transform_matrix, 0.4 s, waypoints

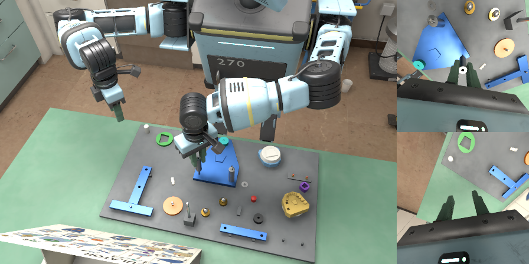R 411 -343 1084, 0 0 -100, 71 70 0, 43. L 475 -82 997, 1 1 -100, 70 -71 0, 17. Base. Camera 1042 96 1843, -61 -18 -77, -23 97 -5
right matrix: -0.702 0.712 0.004 0.411 0.712 0.702 0.002 -0.343 -0.001 0.004 -1.000 1.084; gripper: 0.043
left matrix: 0.713 0.701 0.009 0.475 0.701 -0.713 0.010 -0.082 0.013 -0.001 -1.000 0.997; gripper: 0.017
base: 0.000 0.000 0.000

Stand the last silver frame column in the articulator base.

right matrix: -0.701 0.713 -0.007 0.411 0.713 0.701 0.006 -0.342 0.009 -0.001 -1.000 1.083
left matrix: 0.717 0.697 -0.001 0.474 0.697 -0.717 0.000 -0.082 -0.001 -0.001 -1.000 0.971; gripper: 0.012
base: -0.001 0.000 0.000
